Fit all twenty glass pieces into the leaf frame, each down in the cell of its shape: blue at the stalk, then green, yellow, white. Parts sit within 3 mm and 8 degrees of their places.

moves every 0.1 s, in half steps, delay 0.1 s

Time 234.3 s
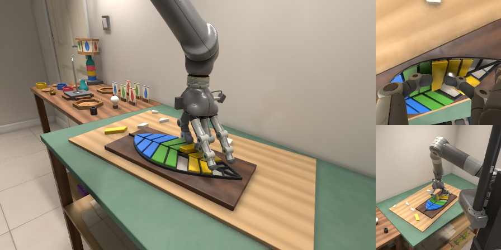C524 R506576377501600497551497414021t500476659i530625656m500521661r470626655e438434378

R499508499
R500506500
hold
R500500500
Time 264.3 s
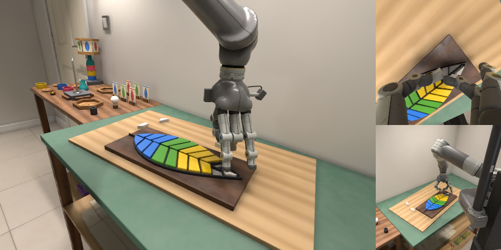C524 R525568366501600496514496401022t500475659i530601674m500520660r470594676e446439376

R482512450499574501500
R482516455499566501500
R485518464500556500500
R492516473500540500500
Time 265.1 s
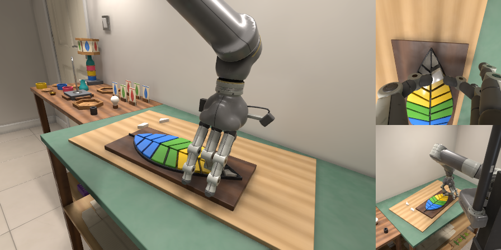C524 R520573353497600496447495415022t500475659i530601674m500520660r470594676e445446378

R500500500
hold
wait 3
R500504500
R500510500
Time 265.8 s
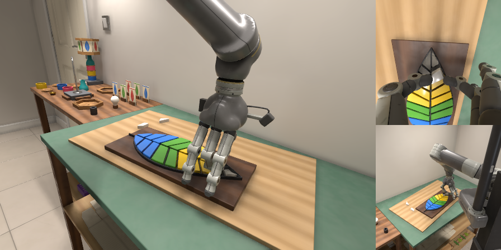C524 R520573353497600496447495415022t500475659i530601674m500520660r470594676e445446378

R501514499
R503514500
R500514500
R499512499
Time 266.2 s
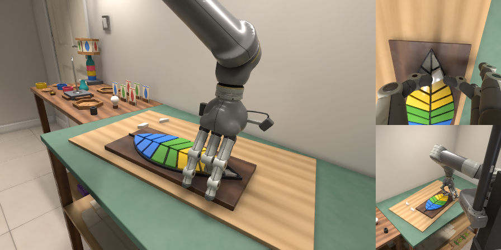C524 R520576353497600496447495415022t500475659i530601674m500520660r470594676e446448378

R500510500
R500506500t500514492i500498501m500482491
R500504500
hold
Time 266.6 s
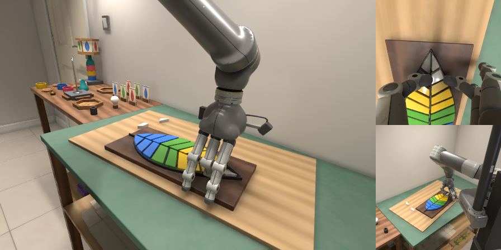C524 R520578353497600496447495415022t500476659i530600674m500521660r470594676e446449378

hold
Rt500510494m500486493
Rt500503498m500495498
Rt500499500m500501500
Rt500498500m500502500
Rt500497500m500503500
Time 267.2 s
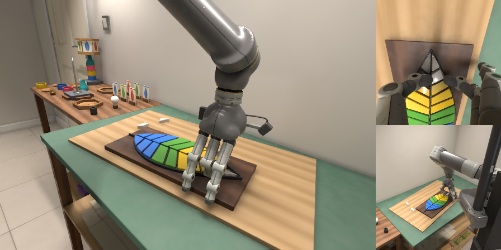C524 R520578353497600496447495415022t500475658i530600675m500521660r470594676e446449378

Rm500503500
hold
Rm500502500
R500498500
R500490500
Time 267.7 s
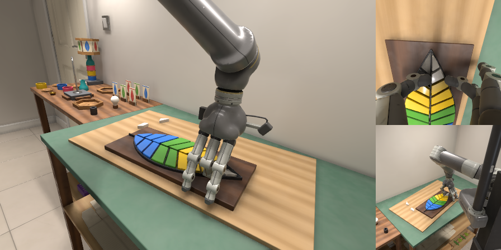C524 R520578353497600496447495415028t500473658i530600675m500524660r470594676e446449378

R499482501i500509494r500511494
R493474510500496500500t500501500i500515491r500519489
R486468523500490500500i500516490r500520488e469480509
R477466547500480500500i500514490r500518488
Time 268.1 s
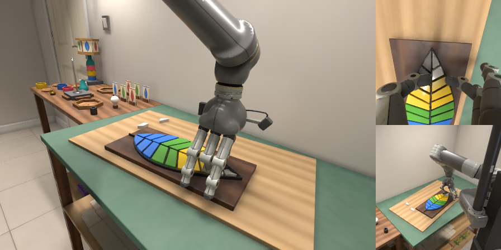C524 R519574354497600496448496415029t500473658i530608670m500524660r470604672e445446378

R467466570500470500500r500513491
R457476586500462500500i500506495r500508494
R453486596500458500500i500505496r500504497
R450494602500456500500
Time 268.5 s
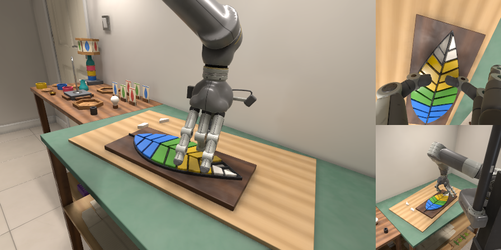C524 R512567368499600496468496405028t500474658i530621660m500524660r470623658e434440381

R450498602500456500500e444498513
R449500600500456500500i500503498r500501499e447506513
R450500599500456500500
R450500602500456500500
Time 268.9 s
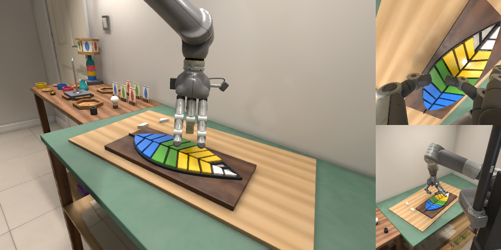C524 R499567393500600495506495400028t500474658i530623658m500524660r470623658e419440384

R450502602500456500500i500501499r500502498
R450504602500456500500
R452508600501456501500
R450518599503458500500e480530509
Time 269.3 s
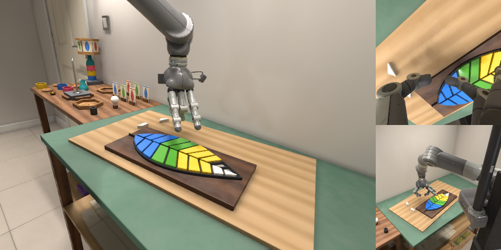C524 R490567414502600495536495407028t500474658i530625657m500524660r470623659e414442385

R452526597501458499500e482542510
R456532590500460500500e497546509
R462536577501466501500e502548507
R476532552503478500500e503538506
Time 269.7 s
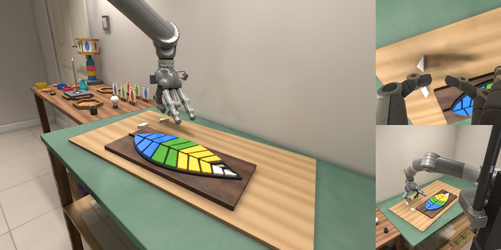C524 R478574437503600495566494425028t500474658i530625657m500524660r470623659e411453388

R485524530503488500500
R493512513503494500500
hold
hold
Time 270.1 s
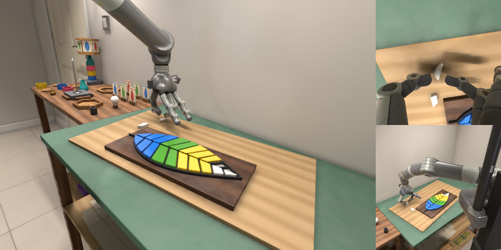C524 R475578443504600497573495432028t500474658i530625657m500524660r470623659e411457388

hold
hold
hold
hold
R500504500500508500500
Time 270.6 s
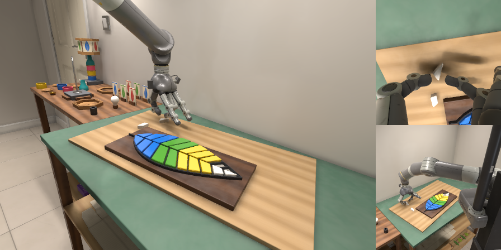C524 R475578443504600497573495432028t500474658i530625657m500524660r470623659e411456388

R500506500500514500500
R497510500499520501500
R496512502500522503500
R497514500501514501500
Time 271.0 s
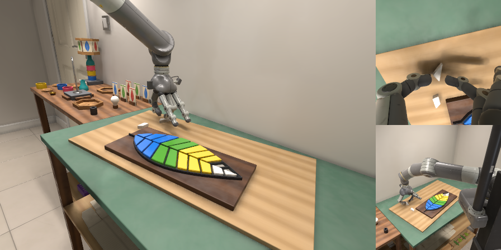C524 R475579443503600496566495425028t500474658i530625657m500524660r470623659e411458388

R500512500
R500510500
R501506499
hold
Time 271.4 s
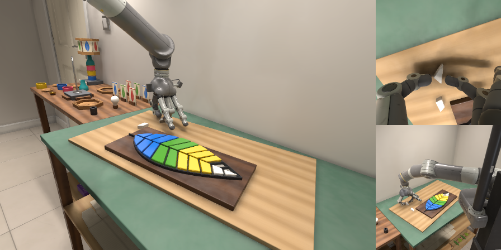C524 R474582444502600497561496421028t500474658i530625657m500524660r470623659e412461388

R499500499
hold
hold
Rt500504500m500496500r500502498
Rt500505500m500495500
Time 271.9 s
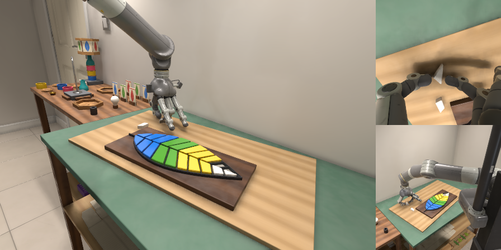C524 R474582444502600497561496421028t500474658i530625657m500524660r470623659e412461388

Rm500495500
Rt500504500m500495500
Rm500495500
Rt500503500m500495500
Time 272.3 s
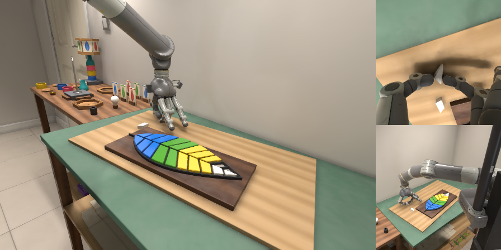C524 R474582444502600497561496421016t500479658i530625657m500518660r470622660e412461388

Rt500504499m500495500
Rt500504499m500498500
Rt500503497i500497502m500493496r500501499
Rt500507495i500493506m500486491r500498502
Rt500511493i500493506m500480487r500494505
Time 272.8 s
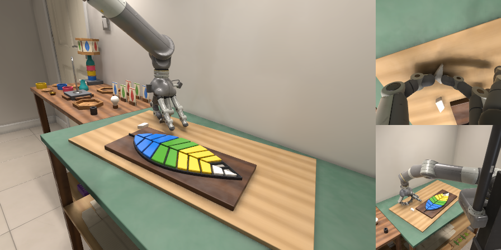C524 R474582444502600497561496421012t500480658i530623658m500516661r470621660e412461388

R500492500i500492506m500481488r500492506
R500482500t500513493i500492506m500480489r500492506
R500472500i500492506r500494504
R501462499i500492505r500498501
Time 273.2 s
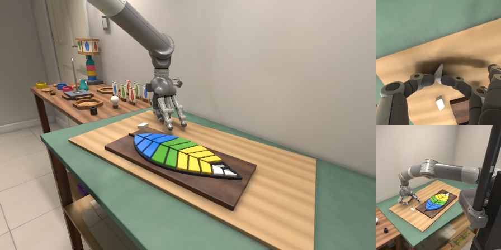C524 R474580444502600497561496421012t500480659i530613666m500515660r470609669e411458388

R507458490499504499500i500492505
R515460476499510499500t500513492i500492505r500503498
R529466455500518500500i500492505
R541472434500526500500i500492504r500504497e504466496
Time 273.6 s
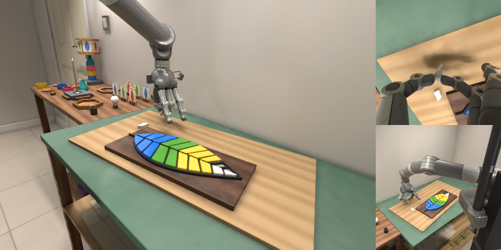C524 R477571440503600497557496418012t500480659i530604672m500515661r470604673e410450387

R552474417499534501500e507468493
R556474407499538501500e515468493
R560484402500538500500i500497501e524474492
R560494402500538500500
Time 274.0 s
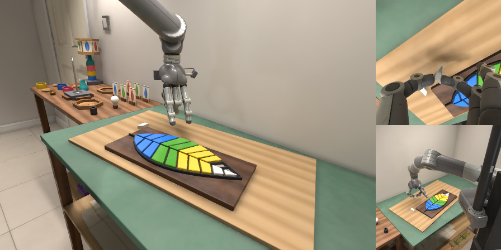C524 R488566421501600496533496406012t500480659i530597675m500515661r470602674e413443386

R560498402499540501500
R561500404497540500500
R560500402499538499500
R560500402499538499500e542504493
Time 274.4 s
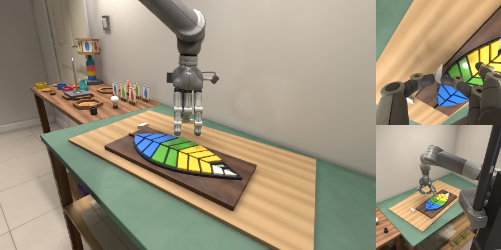C524 R500565402500600496506496400012t500480659i530595676m500515661r470602674e420441384

R560500402499538499500e545510493
R558506404500538500500e555510489
R558512404500538500500e560514486
R558518404499538499500e565524484
